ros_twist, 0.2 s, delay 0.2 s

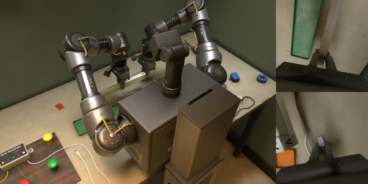R 488 -231 791, 1 17 -99, 100 -8 0, 17. L 451 -45 852, 0 0 -100, 100 -8 0, 22. Base. Camera -404 497 1801, 56 -43 -70, -61 -79 0

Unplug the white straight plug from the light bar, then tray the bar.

right_twist: {linear: {x: 0.001, y: -0.002, z: -0.014}, angular: {x: 0.00, y: 0.00, z: 0.00}}
right_gripper: {position: 0.036}
left_twist: {linear: {x: 0.000, y: 0.000, z: 0.000}, angular: {x: 0.00, y: 0.00, z: 0.00}}
left_gripper: {position: 0.001}
cmd_vel: {linear: {x: 0.000, y: 0.000}, angular: {z: 0.00}}
